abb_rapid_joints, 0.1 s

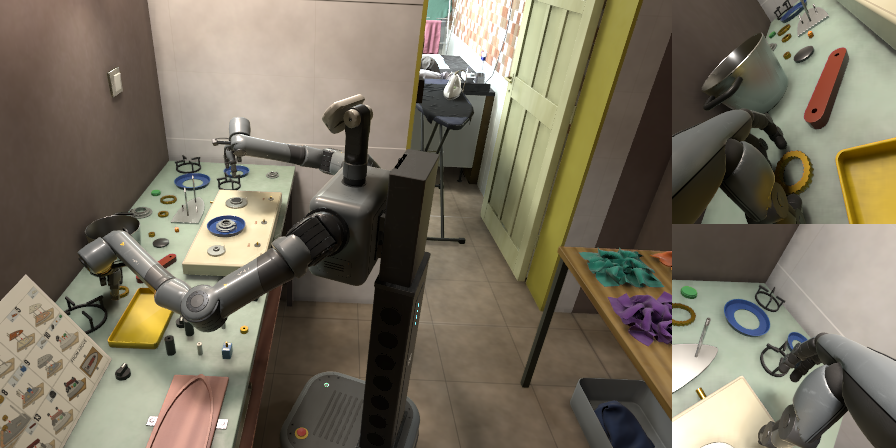R joints 49 58 -35 99 37 -102 80, 652 -342 980, 2 0 -100, 67 -74 1, 66, tips 17 6 124, 27 88 125, 6 88 125, -13 40 66. L joints 40 51 -26 80 79 -67 -29, 672 287 834, 0 -2 -100, -68 73 -1, 37, tips 17 -10 114, 27 -83 115, 6 -44 75, -13 -40 66. Torso joints 573. Base. Camera -318 1163 1762, 29 -82 -50, -93 -36 4
T_ROB_R: MoveAbsJ [49.4,58.1,-34.8,98.7,37.2,-101.7,80.1], vmax, fine, tool0;
T_ROB_R: g_MoveTo 65.6;
T_ROB_R: Set_thumb [17.1,5.8,123.7];
T_ROB_R: Set_index [27.3,88.1,125.0];
T_ROB_R: Set_middle [5.6,87.7,124.9];
T_ROB_R: Set_ring [-13.1,40.1,66.4];
T_ROB_L: MoveAbsJ [40.1,50.8,-26.4,79.8,78.8,-67.1,-29.2], vmax, fine, tool0;
T_ROB_L: g_MoveTo 36.6;
T_ROB_L: Set_thumb [16.8,-10.3,113.5];
T_ROB_L: Set_index [27.1,-82.9,114.9];
T_ROB_L: Set_middle [5.6,-44.0,75.1];
T_ROB_L: Set_ring [-13.1,-40.1,66.4];
Set_torso [572.8];
Set_base [0.0,0.0,0.0];

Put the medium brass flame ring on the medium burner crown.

T_ROB_R: MoveAbsJ [49.4,58.1,-34.8,98.6,37.2,-101.6,80.1], vmax, fine, tool0;
T_ROB_R: g_MoveTo 66.0;
T_ROB_R: Set_thumb [17.2,5.6,123.7];
T_ROB_R: Set_index [27.6,87.9,125.0];
T_ROB_R: Set_middle [5.6,87.9,124.9];
T_ROB_R: Set_ring [-13.1,40.1,66.5];
T_ROB_L: MoveAbsJ [39.6,50.1,-26.7,79.0,78.5,-66.2,-29.9], vmax, fine, tool0;
T_ROB_L: g_MoveTo 36.5;
T_ROB_L: Set_thumb [16.8,-10.2,113.3];
T_ROB_L: Set_index [26.5,-82.9,114.9];
T_ROB_L: Set_middle [5.6,-44.0,75.2];
T_ROB_L: Set_ring [-13.2,-40.1,66.5];
